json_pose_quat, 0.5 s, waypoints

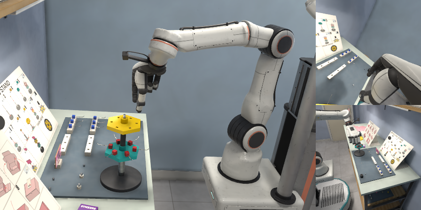R 488 -19 236, 9 -1 -100, 16 -99 2, 36, tips 21 25 177, 21 102 178, 9 62 105, -14 57 94, -30 55 84. Base. Camera 543 1111 721, -11 -91 -40, -99 8 9
{"arm": {"position": [0.488, -0.019, 0.236], "rotation": [0.006, 0.996, 0.081, 0.044], "gripper": 0.036, "thumb": [0.021, 0.025, 0.177], "index": [0.021, 0.102, 0.178], "middle": [0.009, 0.062, 0.105], "ring": [-0.014, 0.057, 0.094], "little": [-0.030, 0.055, 0.084]}, "base": [0.000, 0.000, 0.000]}

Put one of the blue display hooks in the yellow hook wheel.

{"arm": {"position": [0.533, -0.076, 0.193], "rotation": [0.012, 0.998, 0.056, 0.031], "gripper": 0.012, "thumb": [0.021, 0.040, 0.176], "index": [0.022, 0.088, 0.178]}}
